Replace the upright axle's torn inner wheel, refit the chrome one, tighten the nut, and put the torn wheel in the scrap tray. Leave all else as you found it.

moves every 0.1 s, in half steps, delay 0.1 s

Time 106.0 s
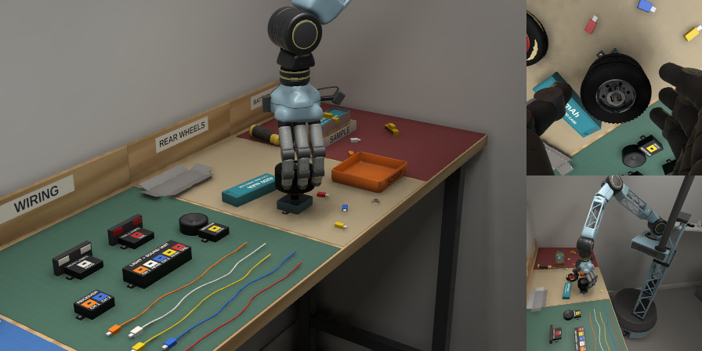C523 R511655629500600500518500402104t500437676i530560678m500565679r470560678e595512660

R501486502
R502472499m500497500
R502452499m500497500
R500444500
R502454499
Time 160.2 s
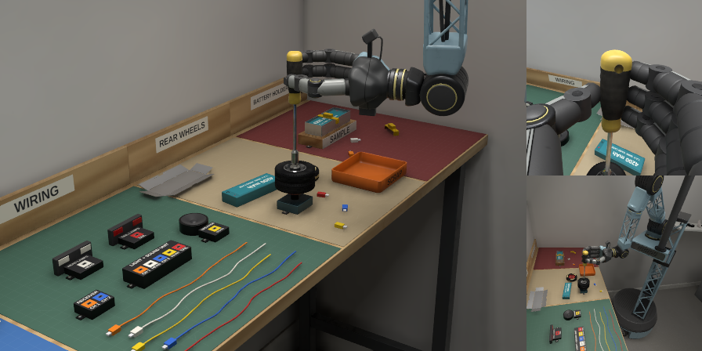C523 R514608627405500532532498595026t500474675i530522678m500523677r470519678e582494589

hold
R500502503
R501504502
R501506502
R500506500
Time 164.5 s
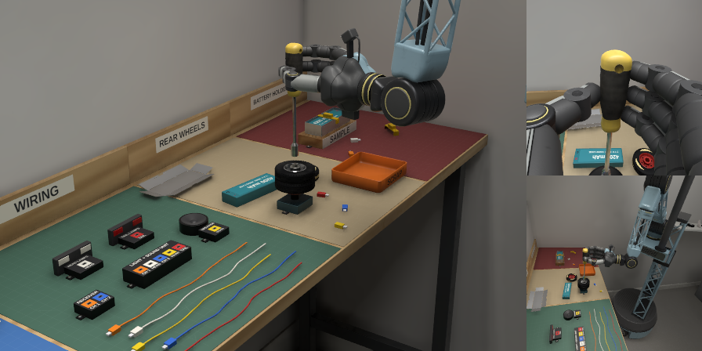C523 R512603627433502574574500567026t500474675i530521678m500523678r470518678e586489580

R421510558451484500500e537458579
R412524570446482497500e535464591
R419532572450480491500e529476597
R429540573454480486500e521490598
R437546577458480483500
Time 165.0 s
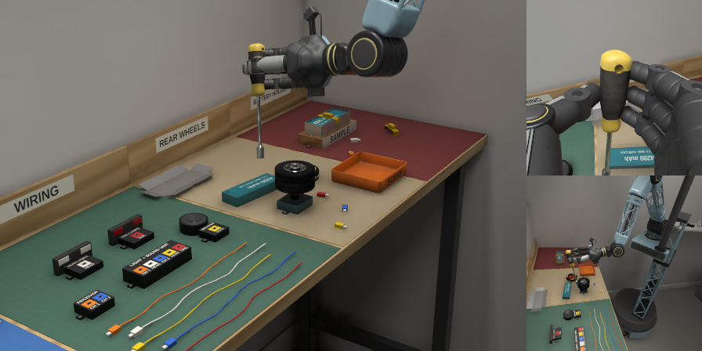C523 R491609643424531557565528571026t500474675i530521678m500523678r470518678e593483603

R445544578464482481500
R456542583468482479500
R466540588470484475500
R475540596473484472500
R484542602476486470500
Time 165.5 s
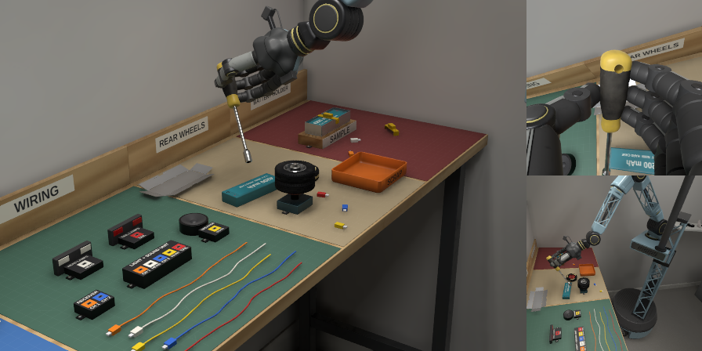C523 R478622665427560533562537570026t500473675i530521678m500523678r470518678e596488630

R493548608478486469500
R504548610480488465500
R515546612482490464500
R524542606483492463500e488564560
R531544606487494460500e479570547
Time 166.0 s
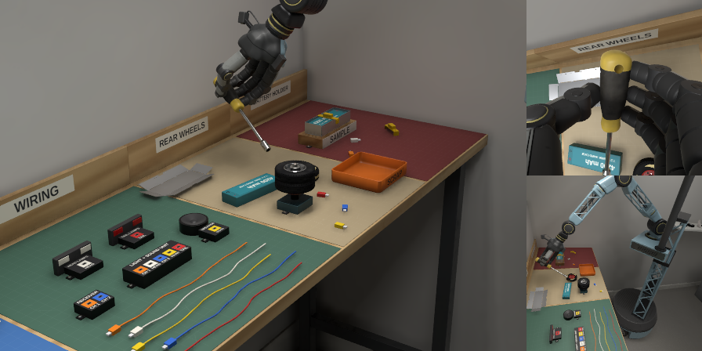C523 R479635693447584513565530570026t500473675i530521678m500523678r470518678e596503651

R538544603491498460500
R544548596491500460500
R546560585494502460500
R543574575496504463500
R537586559498504470500
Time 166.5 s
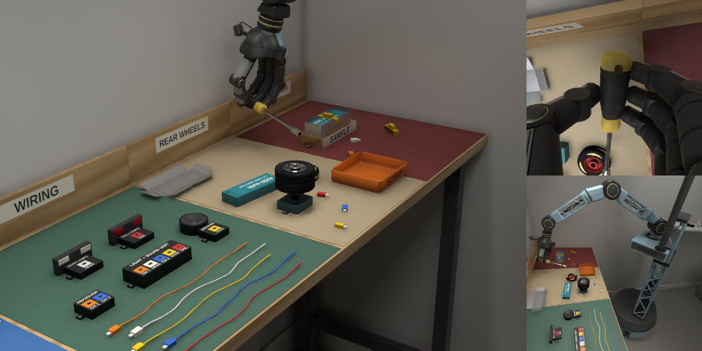C523 R491649719481598505572511569026t500473675i530521678m500523678r470518678e586527659

R531590547500504476500
R521580529501504484500
R508562511500502493500
R503540500
R502524499
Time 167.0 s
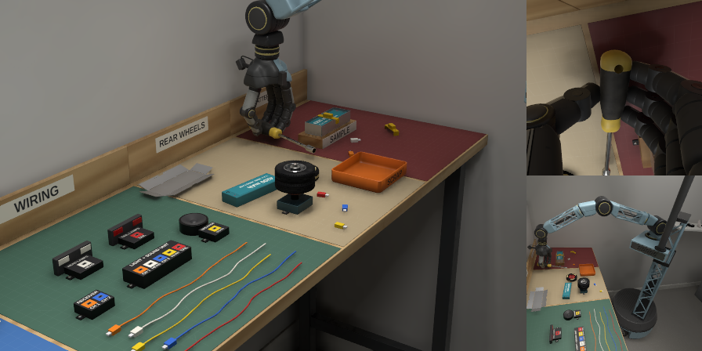C523 R497670728497600503575500567026t500473675i530521678m500523678r470518678e581548663

R500510500
hold
hold
Rt500513496i500493498m500492498r500493498
Rt500501500i500499500m500500501r500500501
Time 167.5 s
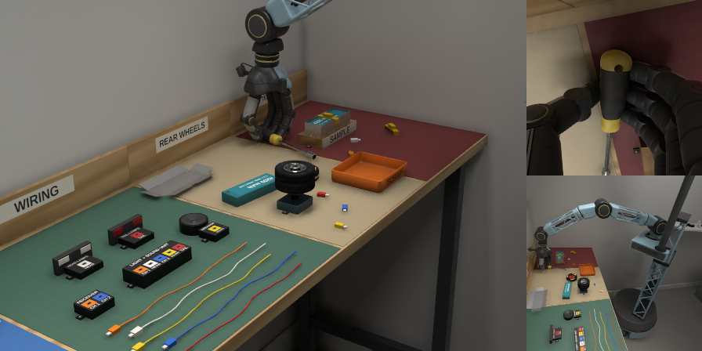C523 R497672728497600504575500567026t500473676i530521678m500523678r470518678e581549663

Rt500499500i500501500m500501500r500501500
R502502499r500501500
Ri500501500m500501500r500502500
Rt500500499i500501500m500501500r500502500
Rt500496499i500506500m500505500r500507500
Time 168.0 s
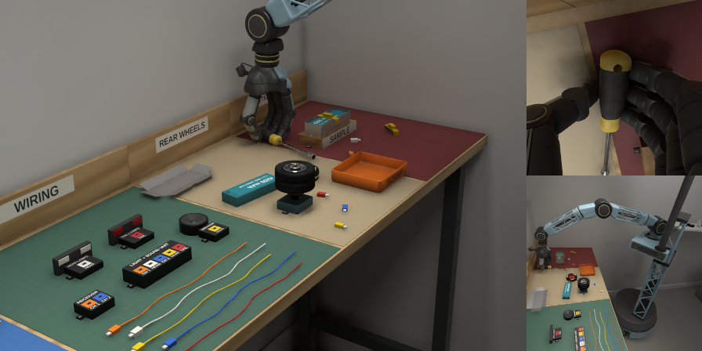C523 R497672727496600504575500567031t500471676i530523678m500525678r470519678e581549663

Rt500491500i500512500m500509500r500515500
Rt500491500r500519500
Rt500495500i500506500r500518500
Rt500499500i500501500r500513500
Rt500502500
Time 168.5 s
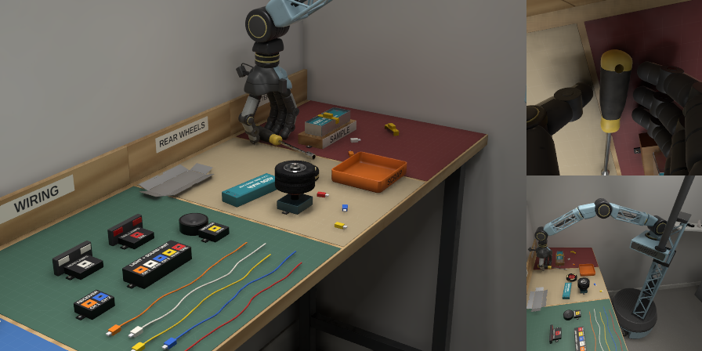C523 R497672727497600504575500567047t500463676i530534678m500533678r470538677e581549663

R500492500
R500476500r500501501
R500450500r500495501
R500420500r500492500
R500400500r500493500
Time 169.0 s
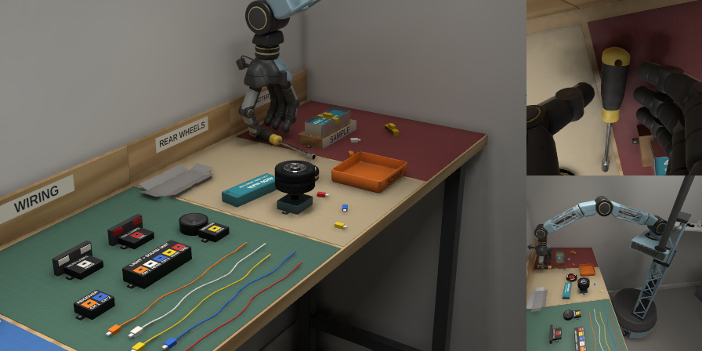C523 R497662727496600504575500567046t500464676i530534678m500533678r470538678e582542662

R500394500
R500412500
R500438500
R501468502
R501488502
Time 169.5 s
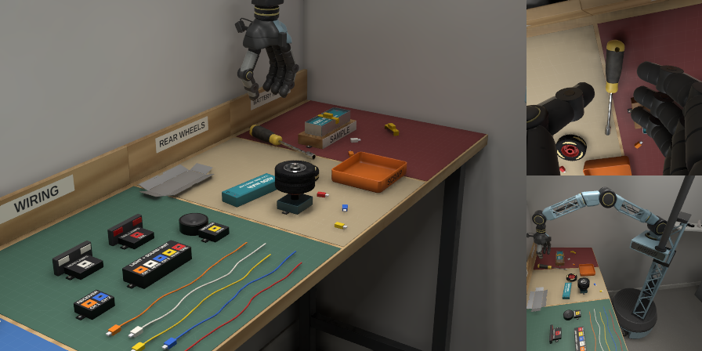C523 R497642727496600504575500567046t500464676i530534678m500533678r470534678e585530659

hold
R500500500
hold
Rt500497502i500505501m500503501r500505501
Rt500485505i500521503m500516504r500523504
Rt500463505i500552501m500537504r500556499
Rt500450500i500578482m500546500r500570487
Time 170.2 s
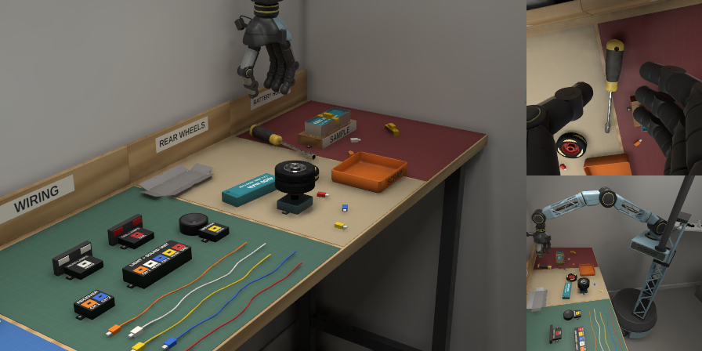C523 R497642727496600504575500567064t500456679i530547681m500544681r470549681e585530659

Rt500457495i500564477m500539496r500555482
Rt500475494m500523495r500531484
Rt500489496i500515488r500516489
Rr500511492
Ri500504497r500508494
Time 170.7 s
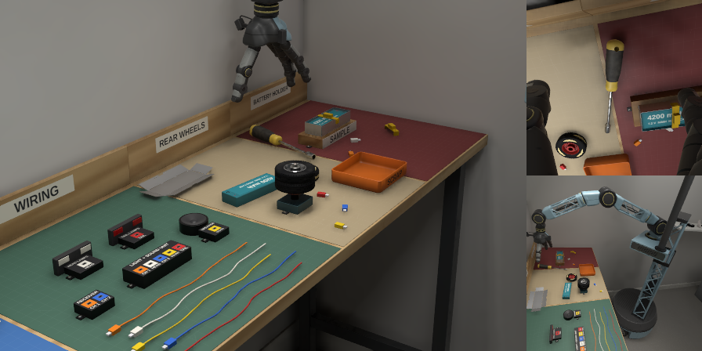C523 R497642727496600504575500567152t500409677i530622659m500590678r470618662e585530659

R504500492500496500500t500502500m500497500r500505496
R508500480500488500500t500507500m500493500
R513498456500474500500t500509500m500491500
R523496429499458498500t500510499m500490499e521438485
R531496409499446498500t500509499m500490499e526426481
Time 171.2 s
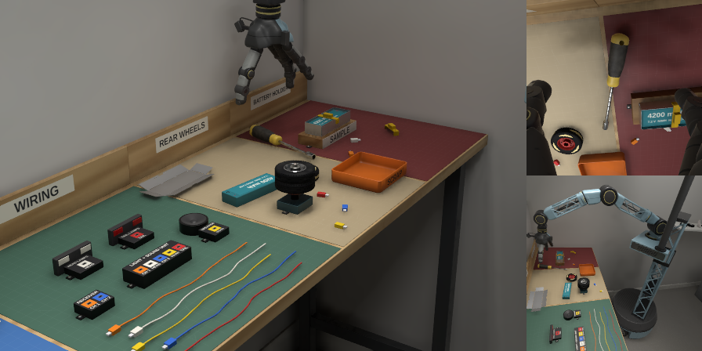C523 R499642721496600503564500577142t500416677i530625657m500581679r470624657e587521657

R533498401498440497500t500508499m500490499e527430479
R532498396498440497500t500507500m500490500
R534500395498440497500t500506500m500494501
R535498397498438497500t500507500m500494501
R535498397499438496500t500507499m500495500
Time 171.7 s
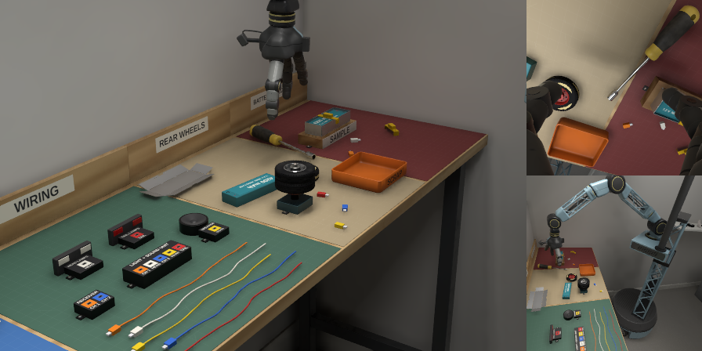C523 R508642694497600501514500599117t500427676i530625657m500567678r470624657e594504650

R533500398499440496500t500501500
R532502399498442497500t500508501i500497503m500482500r500496504
R527514417498450497500t500499500i500499500m500499500r500501500
R521536443499466498500t500502500
R510558469499482498500t500502499i500502498
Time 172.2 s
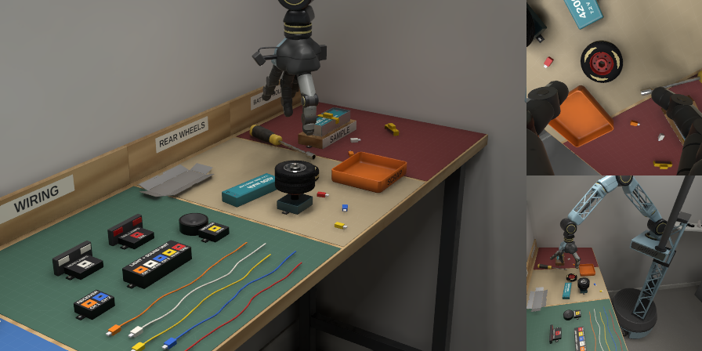C523 R515644669499600500462499592101t500433677i530623659m500557678r470624658e597496645

R504572488
R502564499
R501546502500500500500e485530513
R500524500
hold
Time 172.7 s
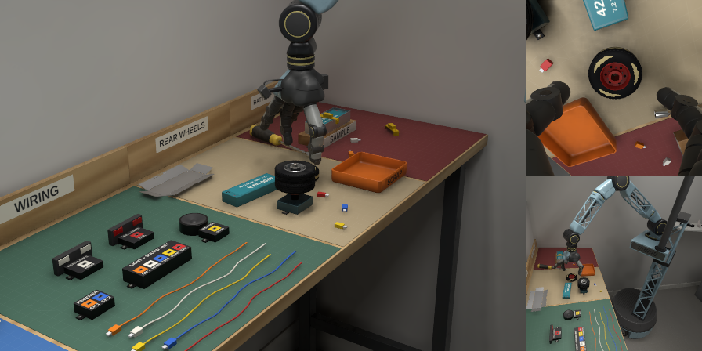C523 R516659666500600500457500590103t500436676i530625657m500562678r470624658e591505648

hold
hold
hold
R501518502t500504500m500497500
R500536503i500499501m500496500r500500499
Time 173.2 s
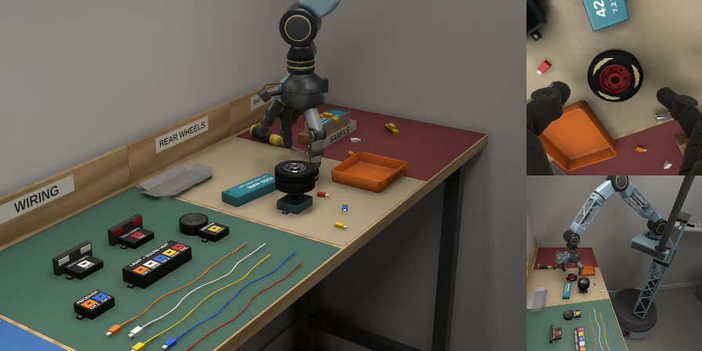C523 R516661666500600500457500590102t500436676i530625657m500562678r470624658e591506648

R498546501t500510500i500495504m500486500r500498502
R500542500t500502500i500500501m500498500r500501499
R502534499t500503500i500500501m500493500
R500520500t500498500i500503498m500504500r500504496
R500510500
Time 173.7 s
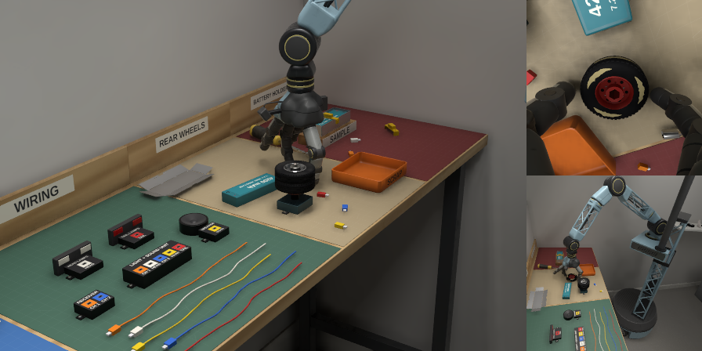C523 R516671666500600500457500590088t500441676i530624657m500553678r470622660e587512649

Rr500504496
hold
Rt500502500m500498500r500503497
Rt500506500m500494500
Rt500509500m500491500
Rt500511500m500490500
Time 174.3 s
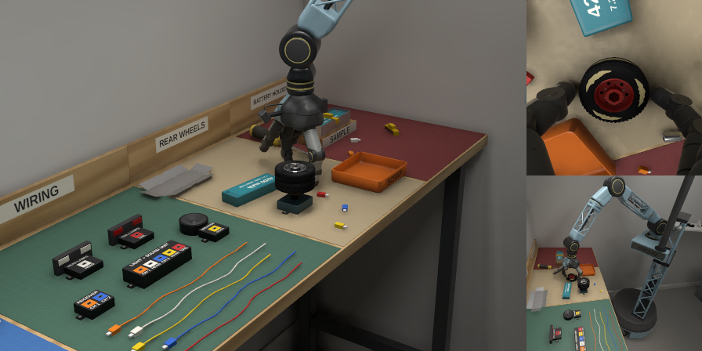C523 R516672666500600500457500590083t500445676i530625657m500552678r470621661e587513649

Rt500511500m500489500
Rt500502500m500495500
Rt500509499i500497503m500483498r500501499
Rt500516498i500493506m500471495r500497502
Rt500520497i500492507m500468493r500494505
Rt500522497i500492506m500467493r500494505
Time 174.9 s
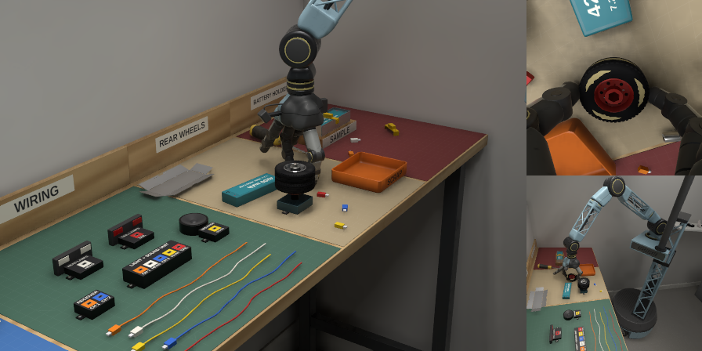C523 R516672666500600500457500590076t500449676i530620661m500548678r470616664e587513649

Ri500492506r500495503
Ri500492506r500496503
Ri500492505r500496503
R500496500i500494504r500495503
R500486500r500498501
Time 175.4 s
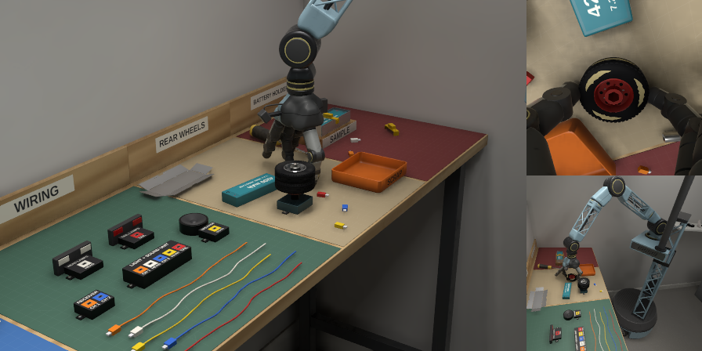C523 R516672666500600500457500590075t500449676i530608670m500548678r470609670e587513649

R502470499i500496502
R503444500r500498501
R507424500500502500500
R533432498500508500500i500496502r500496502
R562456498500514500500i500495502r500496502
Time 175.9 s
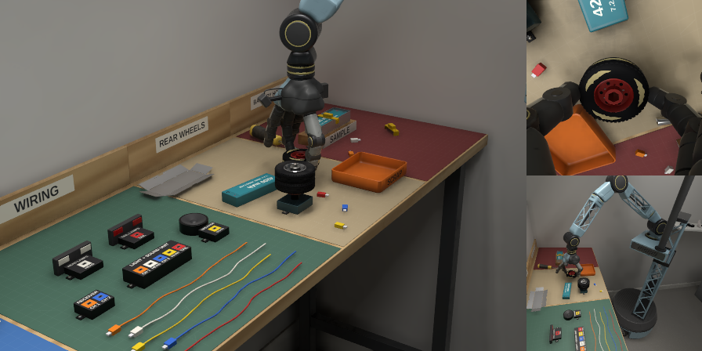C523 R517659666500600500458500591075t500449676i530603673m500548678r470605672e593501646

R590480495500520500500
R606492494499524498500i500496502r500496502
R613498493499526498500i500496502e545454498
R607502495499526498500
R585514496499520498500r500497501
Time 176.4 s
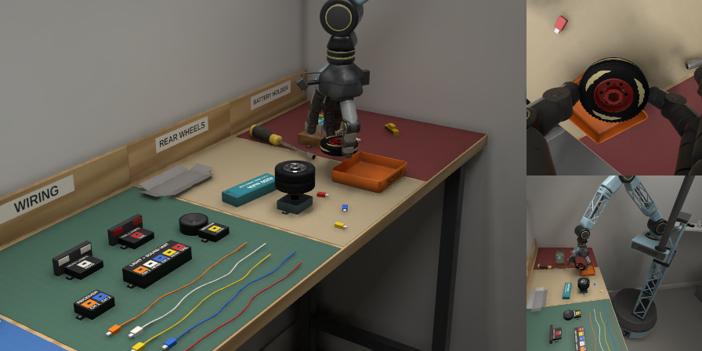C523 R543655665500600500478500598075t500449676i530596676m500548678r470599675e604488644

R558524496499514498500
R528520498
Rr500498501
hold
hold
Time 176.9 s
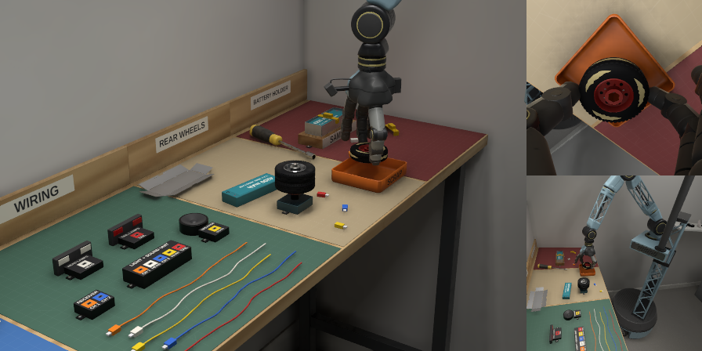C523 R554659664500600500487500599075t500449676i530595677m500548678r470596676e605488645

R501518504
R503536508
R503546505
R501544502
R502534499
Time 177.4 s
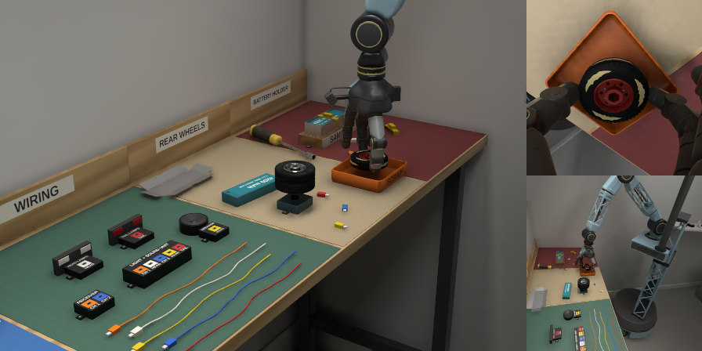C523 R554666665501600500487501599075t500449676i530595677m500548678r470595676e601494648

R502524499501500502500t500516498m500475496
R500512500t500505499m500491499
Rt500499500m500501500
hold
hold
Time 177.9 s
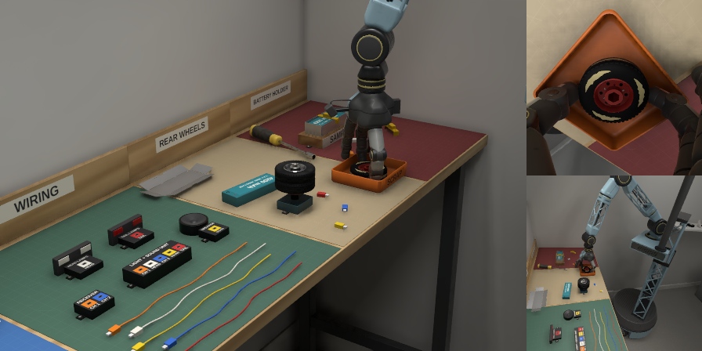C523 R554671665500600500487500599079t500447676i530595677m500550678r470595676e599496648

Rt500499500m500501500
Rt500497501m500502500
Rt500490501i500510495m500507500r500510495
Rt500485500i500517491m500510500r500517491
Ri500523486m500510500r500519489
Rt500491499i500518487r500515490
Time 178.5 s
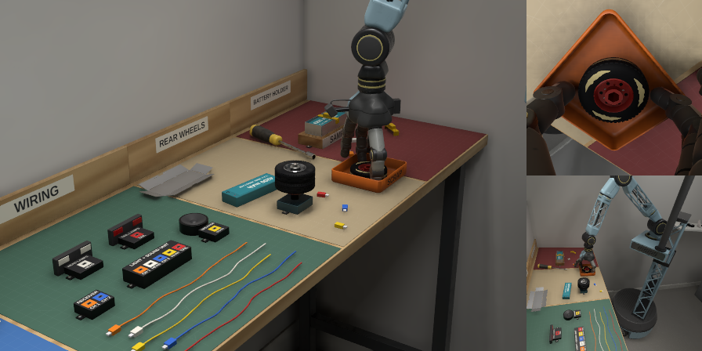C523 R554671665500600500487500599098t500436677i530607670m500558678r470607670e599496648

Rt500496499r500510492
Ri500505496r500507494
Rt500501500i500509492r500507494
Rt500502500
R502498499t500502500i500505496
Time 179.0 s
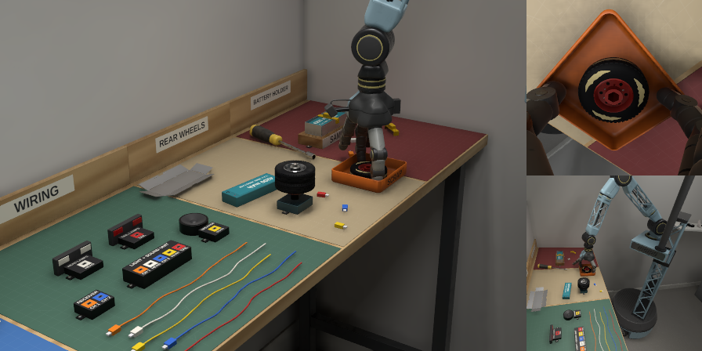C523 R554671665500600500487500599108t500431676i530621660m500562678r470623658e599496648

R502488499t500503500i500503497
R500474500t500503500i500501499
R500448500t500503500
R500426500
R500410500
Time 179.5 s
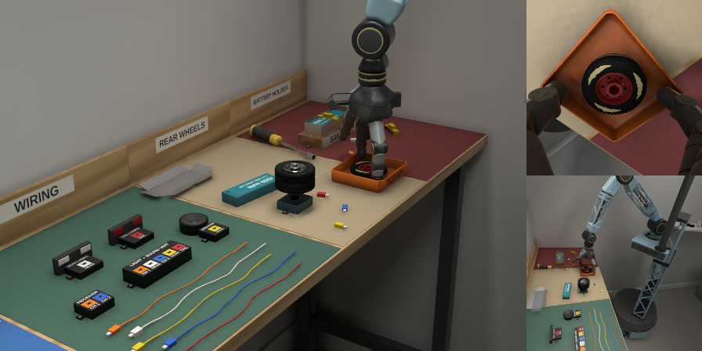C523 R554663665500600500487500599104t500434676i530625657m500562678r470625657e604489645

R500406500
R500408500e555446481
R501418502e550456484
R500440500e535470487
R500464500
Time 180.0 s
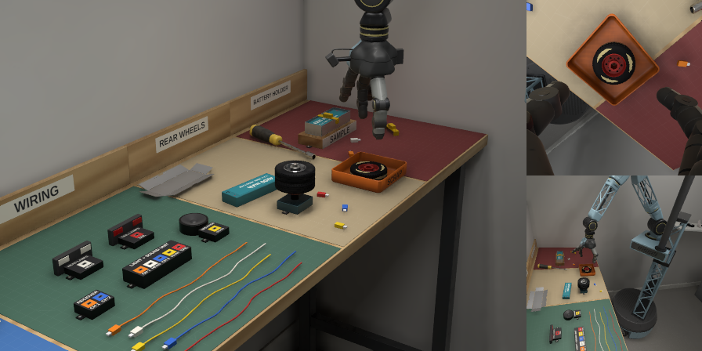C523 R554639665499600500487499599104t500435676i530625657m500562678r470625657e617475639

R500484500
hold
hold
hold
hold
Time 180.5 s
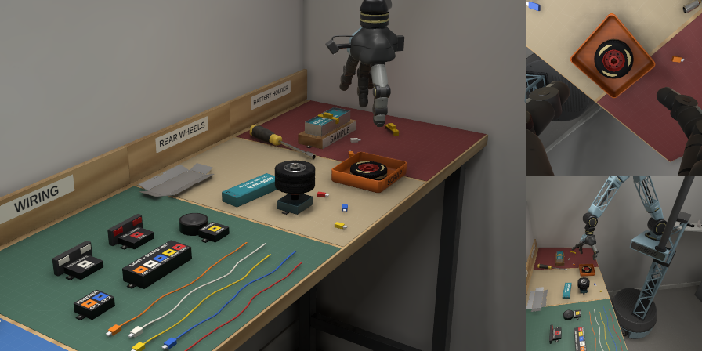C523 R554636665500600500487500599104t500435676i530625657m500562678r470625657e619474639

hold
hold
hold
hold
hold
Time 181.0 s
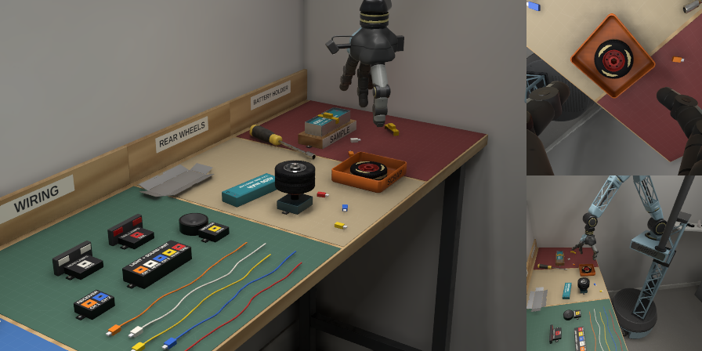C523 R554636665500600500487500599104t500435676i530625657m500562678r470625657e619474639

done
